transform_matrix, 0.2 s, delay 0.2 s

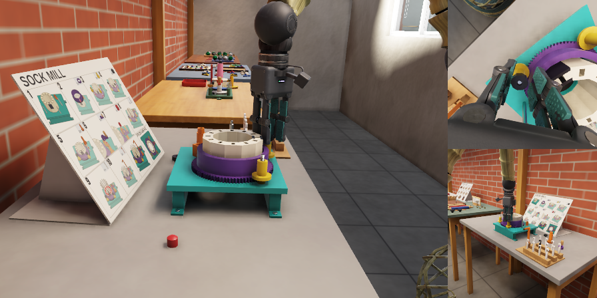R 582 -79 128, 0 -1 -100, 79 61 -1, 32. Base. Camera 657 752 346, 3 -95 -30, -100 -4 3
matrix: -0.612 0.791 -0.003 0.582 0.791 0.612 -0.006 -0.079 -0.003 -0.006 -1.000 0.128; gripper: 0.032
base: 0.000 0.000 0.000

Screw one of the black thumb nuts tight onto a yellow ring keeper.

matrix: -0.815 0.579 -0.004 0.572 0.579 0.815 0.001 -0.079 0.004 -0.001 -1.000 0.126
